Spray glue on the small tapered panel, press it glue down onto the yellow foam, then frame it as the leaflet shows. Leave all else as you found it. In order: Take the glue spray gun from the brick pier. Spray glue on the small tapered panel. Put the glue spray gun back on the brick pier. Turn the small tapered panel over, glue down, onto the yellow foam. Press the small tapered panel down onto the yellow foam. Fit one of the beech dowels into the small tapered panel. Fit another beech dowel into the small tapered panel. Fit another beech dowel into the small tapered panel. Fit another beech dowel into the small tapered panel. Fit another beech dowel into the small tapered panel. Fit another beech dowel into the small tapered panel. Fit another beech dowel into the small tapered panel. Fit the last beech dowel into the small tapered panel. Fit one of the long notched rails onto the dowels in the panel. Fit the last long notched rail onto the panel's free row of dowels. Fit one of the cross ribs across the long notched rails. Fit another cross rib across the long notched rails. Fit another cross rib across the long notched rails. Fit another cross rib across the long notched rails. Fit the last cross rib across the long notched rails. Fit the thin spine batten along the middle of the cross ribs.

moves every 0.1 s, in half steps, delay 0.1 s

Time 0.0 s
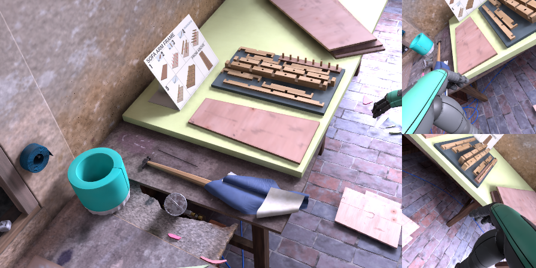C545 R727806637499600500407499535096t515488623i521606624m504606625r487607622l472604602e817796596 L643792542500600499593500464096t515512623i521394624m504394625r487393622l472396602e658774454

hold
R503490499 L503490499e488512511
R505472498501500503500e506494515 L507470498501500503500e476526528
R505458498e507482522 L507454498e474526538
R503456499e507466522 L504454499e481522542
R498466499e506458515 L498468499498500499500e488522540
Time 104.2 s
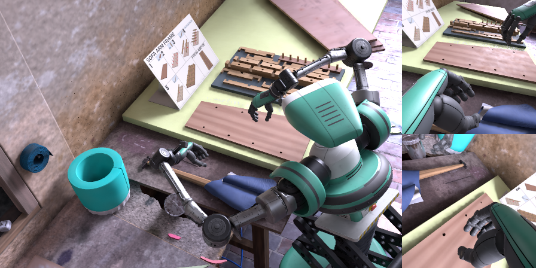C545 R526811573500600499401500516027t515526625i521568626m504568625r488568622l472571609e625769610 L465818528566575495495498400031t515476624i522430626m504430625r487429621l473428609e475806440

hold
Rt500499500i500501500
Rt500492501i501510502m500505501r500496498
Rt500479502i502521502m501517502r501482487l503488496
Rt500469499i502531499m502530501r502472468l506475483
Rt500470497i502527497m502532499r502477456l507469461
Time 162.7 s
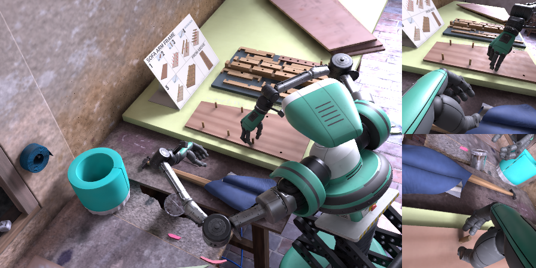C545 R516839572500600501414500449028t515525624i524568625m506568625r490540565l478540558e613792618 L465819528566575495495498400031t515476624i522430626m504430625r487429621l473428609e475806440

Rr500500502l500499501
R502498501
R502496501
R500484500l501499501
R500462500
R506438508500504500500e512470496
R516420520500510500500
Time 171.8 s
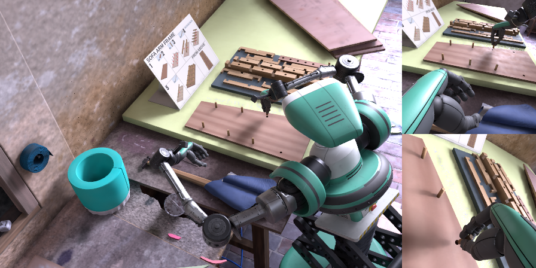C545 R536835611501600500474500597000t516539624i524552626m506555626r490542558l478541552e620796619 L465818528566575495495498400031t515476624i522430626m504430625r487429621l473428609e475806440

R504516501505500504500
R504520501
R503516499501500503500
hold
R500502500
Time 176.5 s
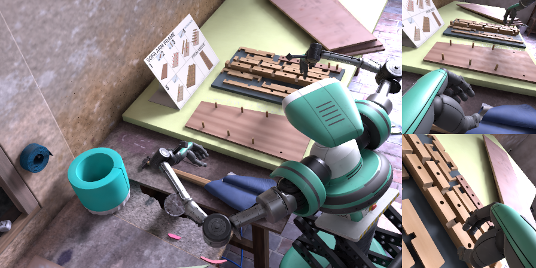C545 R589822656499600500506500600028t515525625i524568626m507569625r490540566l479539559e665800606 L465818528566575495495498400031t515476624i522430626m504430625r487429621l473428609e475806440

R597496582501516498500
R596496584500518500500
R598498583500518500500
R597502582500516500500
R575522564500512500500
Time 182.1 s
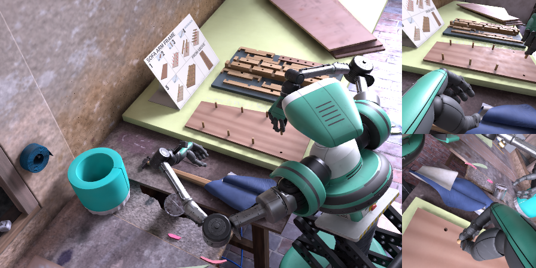C545 R545824561498600500443499418000t515538624i523548625m506555626r490543557l478541552e628799619 L465818528566575495495498400031t515476624i522430626m504430625r487429621l473428609e475806440

R494562456500478500500
R499558485
R501534498e508510501
R502512501
hold
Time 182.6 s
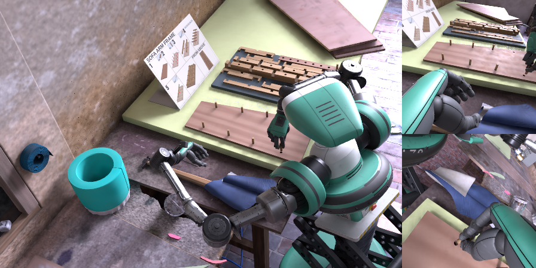C545 R544835556499600500451499413000t515538624i523548625m506555626r490543557l478541552e624803619 L465818528566575495495498400031t515476624i522430626m504430625r487429621l473428609e475806440

hold
R502498501500500513500
R504498499499500523500
R506500500498500529500
R507502498498500529500
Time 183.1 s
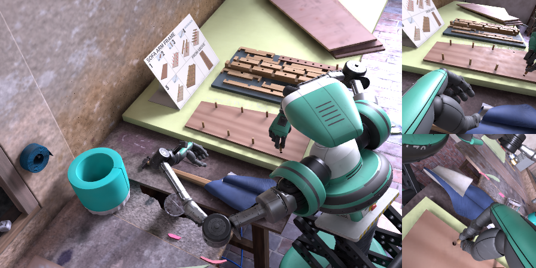C545 R544835556485599499451492413000t515538624i523548625m506555626r490543557l478541552e631805619 L465818528566575495495498400031t515476624i522430626m504430625r487429621l473428609e475806440

R507502498500500530500
R507500498501500528500
R504500499500500517500
Rt499509497
hold
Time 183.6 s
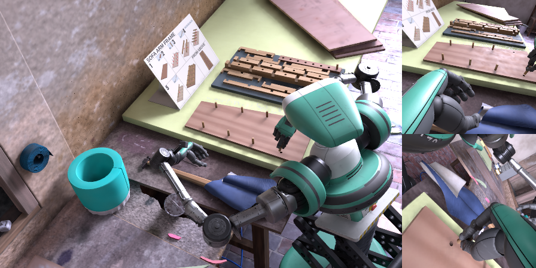C545 R545835555468595500453484413000t515538624i523548625m506555626r490543557l478541552e641807617 L465818528566575495495498400031t515476624i522430626m504430625r487429621l473428609e475806440

hold
R502500501502500488500
R503500503508500477500
R501500504510500472500
R501500504510500472500
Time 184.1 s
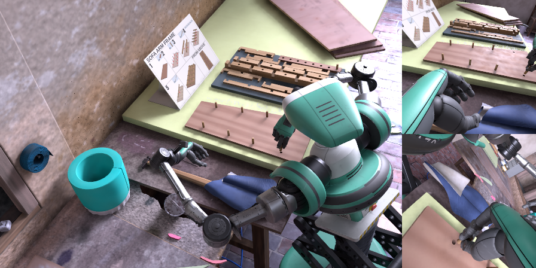C545 R545835556480598503452493412000t514538624i523548625m506555626r490543557l478541552e634805619 L465819528566575495495498400031t515476624i522430626m504430625r487429621l473428609e475806440

R503500503510500470500e447474505
R505500504510500472500
R502498501508502484500
R500500500
hold
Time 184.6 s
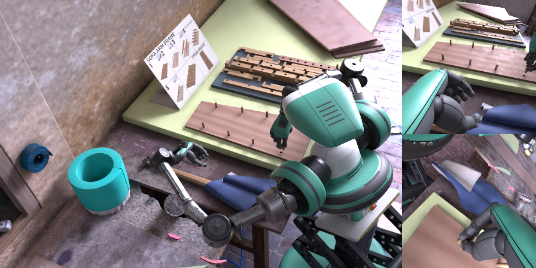C545 R546836557498599510452508413000t514538624i523548625m506555626r490543557l478541552e624801619 L465819528566575495495498400031t515476624i522430626m504430625r487429621l473428609e475805440

R502500501500500500500
hold
hold
R499506502493500508500
R501514503488500515500
R503516503488500515500
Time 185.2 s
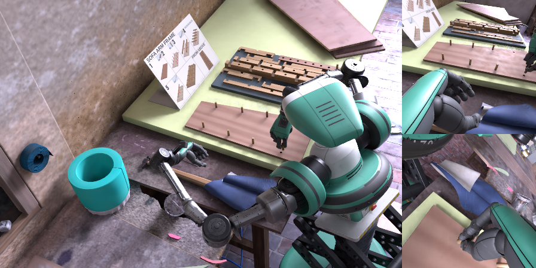C545 R546837557493600506451502413000t514538624i523548625m506555626r490543557l478541552e628803619 L465819528566575495495498400031t515476624i522430626m504430625r487429621l473428609e475805440

R501514503492500510500
R500514500
R500516500
hold
hold
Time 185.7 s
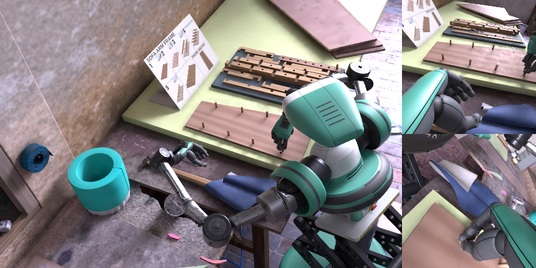C545 R546840557489599503451497413000t514540624i523546624m506554626r490543557l478541552e632806619 L465819528566575495495498400031t515476624i522430626m504430625r487429621l473428609e475805440

Rt502507498i499500500m500495498
hold
hold
R500496500
R500488500
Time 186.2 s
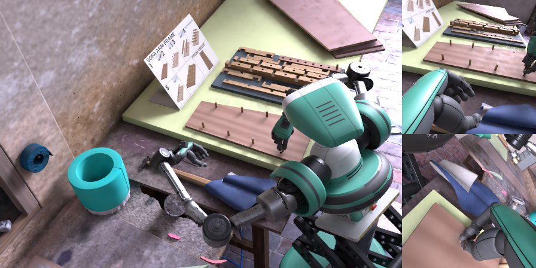C545 R546840557489599502451497413000t514540624i523547624m506555626r490543557l478541552e632806619 L465819528566575495495498400031t515476624i522430626m504430625r487429621l473428609e475805440

R500488500t502506499
Rt502504499i500501500m500495498r500499501
Rl501499501
Rr500499502
R498500499499500502500t502505498i501500500m500494497
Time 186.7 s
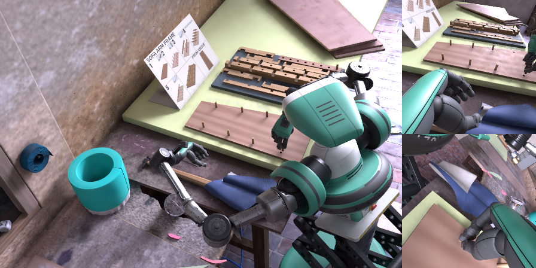C545 R546838557489599503451497413000t513539624i522546624m506555627r490542558l479540553e632805619 L465818528566575495495498400031t515476624i522430626m504430625r487429621l473428609e475805440

R496502494501500509500l500500501
R492504491503500516500
R494504492502500513500i500501500
hold
hold
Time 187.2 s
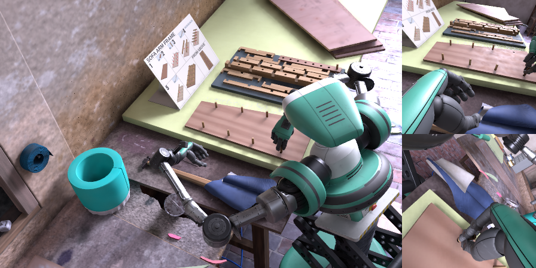C545 R545839556481598504452494413000t514539624i523545624m506555626r490541559l478540554e633806619 L465818528566575495495498400031t515476624i522430626m504430625r487429621l473428609e475805440

hold
R500504500
R500508500
R499510502
R500510500
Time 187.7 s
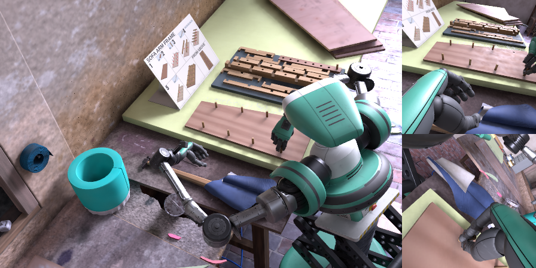C545 R545840556481598504452494413000t514539624i523545624m506555626r490541559l478540554e634807619 L465819528566575495495498400031t515476624i522430626m504430625r487429621l473428609e475805440

hold
R500502500
R500500500
hold
hold
R500504500
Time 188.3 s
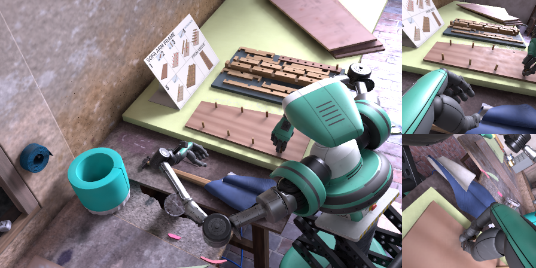C545 R544841556481598504452494413000t514539624i523545624m506555626r490541559l478540554e634807619 L465819528566575495495498400031t515476624i522430626m504430625r487429621l473428609e475805440

R500510500
hold
hold
Rt502507499
hold
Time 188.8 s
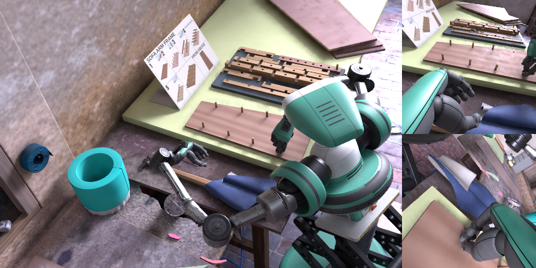C545 R544842556481598504452494413000t513539624i523544624m506555626r490541559l478540554e634808619 L465818528566575495495498400031t515476624i522430626m504430625r487429621l473428609e475805440

Rt502508498i500501500m500494497r500501499l500500499
hold
Rt502505498i501504501m500497498
Rt502495500i502513503m501504499r500500502l501499502
Rt502487500i502522502m501511499r500497504l501499506
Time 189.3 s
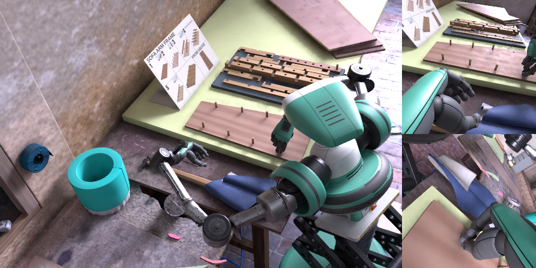C545 R544843556481598504452494413000t513540624i522544623m506556626r490542559l478540553e634808619 L465819528566575495495498400031t515476624i522430626m504430625r487429621l473428609e475805440

Rt502486500i502522502m501512499r500497505
R501500498i502523500m500510499r500498504
Rt500494500i500517499l500500502
Rt500496501i500506500m500501501r500500502
Ri500500501r500501502
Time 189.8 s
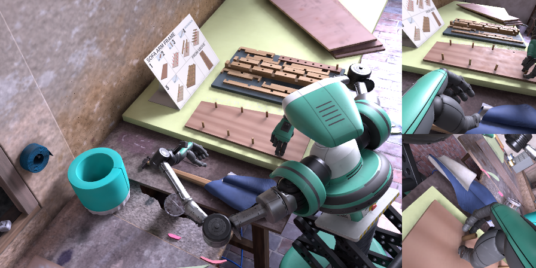C545 R544843556481598504452494413029t515526624i524571624m506570625r490539564l479539559e634808618 L465819528566575495495498400031t515476624i522430626m504430625r487429621l473428609e475805440

Rt500497501i500497501
Ri500497500
R500486500t500498500
R500464500e497480501
R501436509500502500500t500501499e499470502
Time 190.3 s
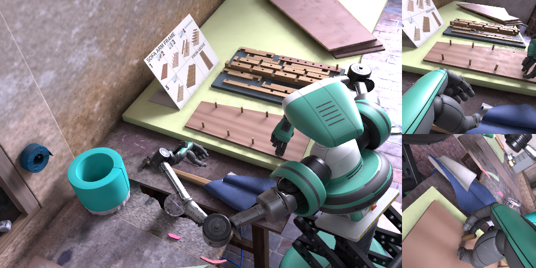C545 R545841556481598504452494413030t515524625i524568625m506569626r490540566l479539560e633806619 L465819528566575495495498400031t515476624i522430626m504430625r487429621l473428609e475805440

R502414520499504502500e506466500
R507420553499512502500t500502500m500500499
R513440591499520504500
R521460617496526505500
R525470625497528503500
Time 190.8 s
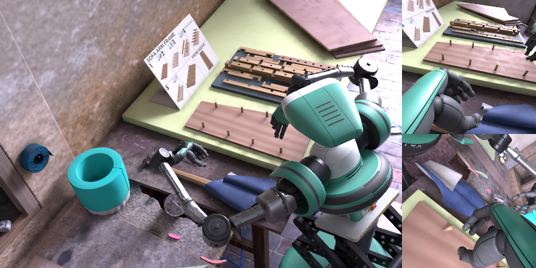C545 R546823570479598505443491418028t515525624i524568625m506569625r490540566l479539560e645802616 L465818528566575495495498400031t515476624i522430626m504430625r487429621l473428609e475806440

R531476625497528501500
R536482622497528501500
R544486623497528501500
R549488621498528499500
R554492618499528497500
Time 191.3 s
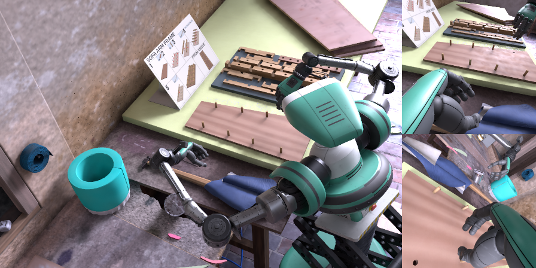C545 R556817602477597507425487436028t515526624i524568625m506569625r490540566l479539560e661802609 L465818528566575495495498400031t515476624i522430626m504430625r487429621l473428609e475806440

R560496616497528497500
R565500611496528494500
R570502609496528494500
R575504606498528495500
R581506604496528494500
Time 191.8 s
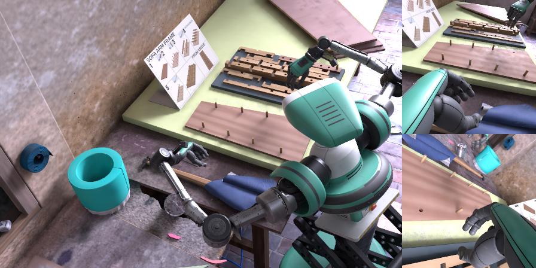C545 R574817632482598508411487457028t515526624i524568625m506569625r490540566l479539560e670802603 L465819528566575495495498400031t515476624i522430626m504430625r487429621l473428609e475806440

R584508599496528492500
R588510594494528492500
R594510589494528492500
R597510586494530492500
R600510583494530492500
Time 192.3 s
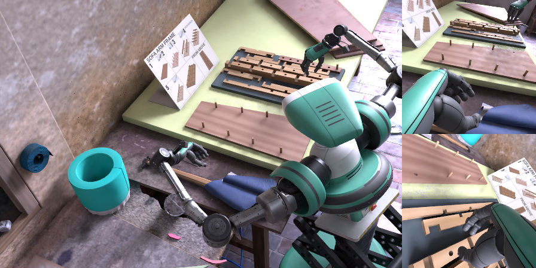C545 R597819657489599506402490482028t515526624i524568625m506569625r490540566l479539560e673801600 L465819528566575495495498400031t515476624i522430626m504430625r487429621l473428609e475806440

R602510578492528491500
R606512573492528491500
R606514568492528491500
R585530553494522492500
R552550533496514494500
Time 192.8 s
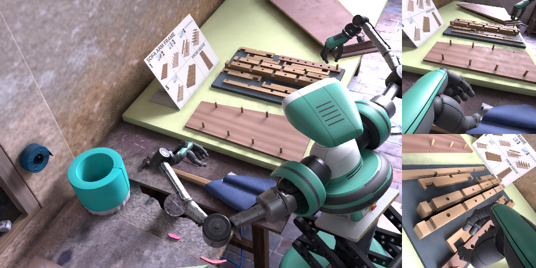C545 R625822675496600501400496508028t515526624i524568625m506569625r490540566l479539560e671802602 L465818528566575495495498400031t515476624i522430626m504430625r487429621l473428609e475806440

R523544514
R507520504
hold
hold
hold
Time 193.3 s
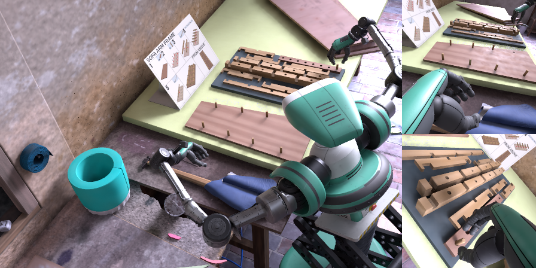C545 R630829678498600499401498512028t515526624i524568625m506569625r490540566l479539560e671802602 L465818528566575495495498400031t515476624i522430626m504430625r487429621l473428609e475806440

R500500500
hold
R500502500
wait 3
R501508498502500501500t500504500i500497500m500497500
R503520499504500499500t500505500i500495500m500496500
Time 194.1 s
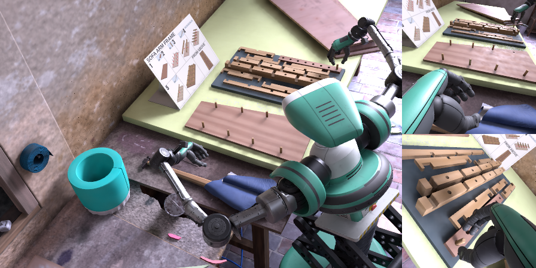C545 R630830678498600500401498512028t515526624i524568625m506569625r490540566l479539560e672802601 L465819528566575495495498400031t515476624i522430626m504430625r487429621l473428609e475806440

R503528499t500505500m500496500
R500530500502500501500t500505500i500495500m500496500
R500520500t500504500i500495500m500496500
Rt500504500i500495500m500496500
Rt500504500i500495500m500496500
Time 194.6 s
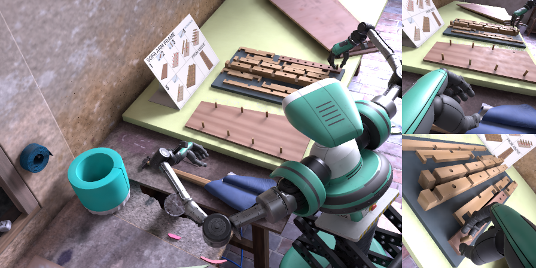C545 R630836679498600502401498512013t515533624i524561625m506562625r490540566l479539560e673802599 L465819528566575495495498400031t515476624i522430626m504430625r487429621l473428609e475806440

Rt500504500i500495500m500496500
Rt500505500i500495500m500496500
Rt500505500i500495500m500496500
Rt500505500i500495500m500495500
Rt500503498i499499499m500499499l500500499
